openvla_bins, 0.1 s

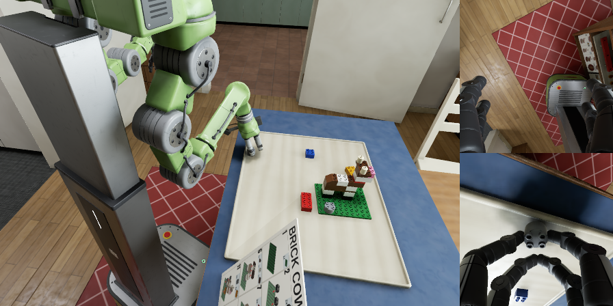R 96 -18 1077, 28 69 67, -19 -64 74, 24, tips 18 -21 146, 18 20 146, -18 6 145, -18 -3 146. L -317 -388 1350, -1 76 65, 81 38 -44, 126, tips 18 74 147, 18 -74 147, -18 -74 147, -18 74 147. Base. Camera 1580, 1 -76 -65

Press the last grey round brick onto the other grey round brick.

130 116 120 128 128 128 20 128 128 128 128 128 128 128 128 128 128 128 128 128 128 128 128 128 128 255 128 128 128 128 128 128 128 128 128 128 128 128 128 128 128
